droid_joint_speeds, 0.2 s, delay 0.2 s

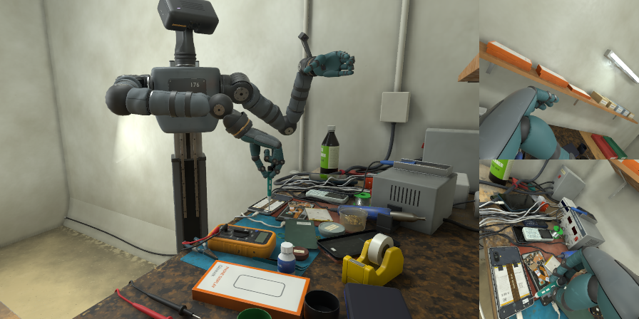R joints 84 2 -92 77 98 -44 -19, 394 195 123, 0 12 -99, 3 99 12, 1, tips 14 39 124, 24 56 126, 6 53 125, -10 43 56, -22 42 51. L joints -28 48 87 132 88 -63 70, 322 387 411, 79 -56 -24, -61 -76 -23, 96, tips 15 12 123, 21 -106 124, 4 -106 125, -13 -107 122, -28 -104 102. Torso joints 688. Camera 1174 -46 342, -96 20 -22, 20 98 -1

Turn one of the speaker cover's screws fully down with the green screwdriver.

[-0.19, -0.03, 0.17, 0.49, -1.72, -0.66, 2.21, 1.00, 0.000, 0.000, 0.000, 0.000, 0.000, 0.000, 0.000, 0.000, 0.000, 0.000, 0.000, 0.000, 0.000, 0.000, 0.000, 0.00, 0.00, -0.01, 0.00, 0.00, 0.01, 0.00, 0.00, 0.000, 0.000, 0.000, 0.000, 0.000, 0.000, 0.000, 0.000, 0.000, 0.000, 0.000, 0.000, 0.000, 0.000, 0.000, 0.001]
